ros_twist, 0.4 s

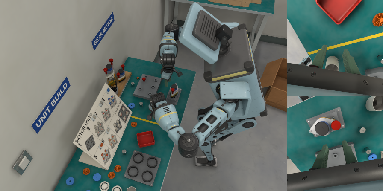R 394 3 160, -1 0 -100, 30 95 0, 34. L 433 259 102, 0 0 -100, 75 -66 0, 40. Base. Camera 364 1060 1395, 11 -60 -79, -99 -13 -4

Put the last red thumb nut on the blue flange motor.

right_twist: {linear: {x: 0.095, y: -0.060, z: -0.021}, angular: {x: 0.00, y: 0.01, z: 1.77}}
right_gripper: {position: 0.034}
left_twist: {linear: {x: 0.000, y: 0.000, z: 0.000}, angular: {x: 0.00, y: 0.00, z: 0.00}}
left_gripper: {position: 0.040}
cmd_vel: {linear: {x: 0.000, y: 0.000}, angular: {z: 0.000}}
